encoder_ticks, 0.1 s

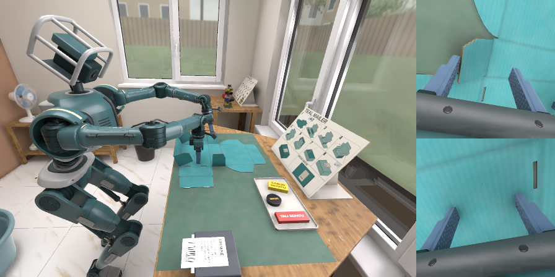R joints 92 8 -99 66 -85 82 -120, 535 -15 795, 0 0 -100, -4 -100 0, 79. L joints 96 30 -102 62 -73 65 -153, 638 177 843, 22 -27 -94, -7 -96 26, 70. Torso joints 260. Base. Camera 460 -865 1329, 13 89 -44, 99 -13 3
3089,2144,918,2804,1081,2985,681,79,3144,2393,885,2754,1212,2793,304,70,260,0,0,2048

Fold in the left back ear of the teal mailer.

3075,2136,909,2790,1076,2978,674,80,3122,2312,933,2600,1303,2896,213,46,259,0,0,2048
